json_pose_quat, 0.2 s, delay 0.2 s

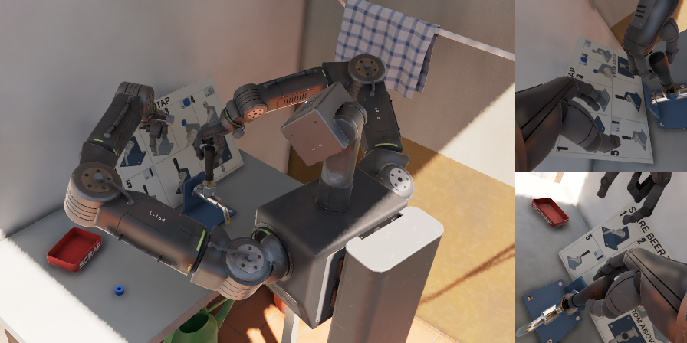R 503 -27 215, 0 0 -100, 79 61 0, 27, tips 12 20 105, 20 58 105, 5 59 105, -8 34 56, -18 33 50. L 561 92 275, 0 0 -100, -64 77 0, 47, tips 13 -9 105, 20 -69 105, 5 -69 105, -8 -34 56, -18 -33 50. Base. Camera -521 727 1130, 59 -54 -60, -63 -77 6
{"right": {"position": [0.503, -0.027, 0.215], "rotation": [0.000, 0.443, 0.896, 0.000], "gripper": 0.027, "thumb": [0.012, 0.020, 0.105], "index": [0.020, 0.058, 0.105], "middle": [0.005, 0.059, 0.105], "ring": [-0.008, 0.034, 0.056], "little": [-0.018, 0.033, 0.050]}, "left": {"position": [0.561, 0.092, 0.275], "rotation": [0.000, -0.342, 0.940, 0.000], "gripper": 0.047, "thumb": [0.013, -0.009, 0.105], "index": [0.020, -0.069, 0.105], "middle": [0.005, -0.069, 0.105], "ring": [-0.008, -0.034, 0.056], "little": [-0.018, -0.033, 0.050]}, "base": [0.000, 0.000, 0.000]}

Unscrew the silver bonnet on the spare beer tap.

{"right": {"gripper": 0.008, "thumb": [0.013, 0.028, 0.103], "index": [0.020, 0.053, 0.104], "middle": [0.005, 0.053, 0.104], "little": [-0.017, 0.033, 0.050]}, "left": {"little": [-0.018, -0.033, 0.051]}}
